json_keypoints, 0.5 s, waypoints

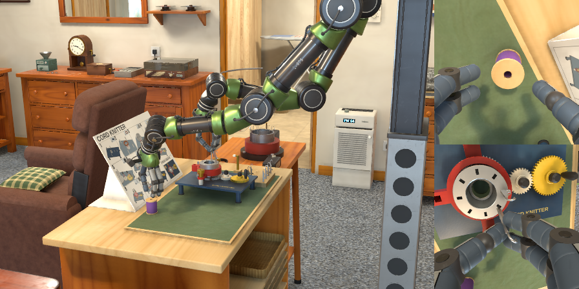R 570 8 189, -19 2 -98, -98 9 19, 0, tips 0 -7 145, 12 5 147, -12 3 146. L 700 249 94, -3 2 -100, 82 -57 -3, 52, tips 0 35 146, 12 -34 147, -12 -34 147. Base. Camera -162 1936 795, 33 -90 -28, -94 -34 -1
{"right": {"points": [593.0, 4.9, 306.5, 579.9, 6.9, 186.8, 560.3, 8.6, 190.6], "thumb": [0.0, -6.8, 144.5], "index": [11.5, 5.1, 146.5], "middle": [-11.5, 2.7, 145.6]}, "left": {"points": [703.0, 246.6, 213.8, 729.2, 228.4, 92.7, 670.5, 269.2, 95.0], "thumb": [0.0, 34.7, 145.7], "index": [11.5, -33.9, 146.8], "middle": [-11.5, -34.0, 146.6]}, "base": [0.0, 0.0, 0.000]}

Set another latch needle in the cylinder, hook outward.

{"right": {"points": [591.4, 5.8, 295.1, 578.6, 7.9, 175.3, 558.7, 9.7, 179.2], "thumb": [0.0, -3.9, 143.4], "index": [11.5, 0.9, 144.3], "middle": [-11.5, 1.3, 144.8]}, "left": {"points": [703.2, 246.7, 213.7, 729.6, 228.4, 92.6, 670.5, 269.5, 94.9], "thumb": [0.0, 35.0, 145.7], "middle": [-11.5, -34.2, 146.5]}, "base": [0.0, 0.1, 0.000]}
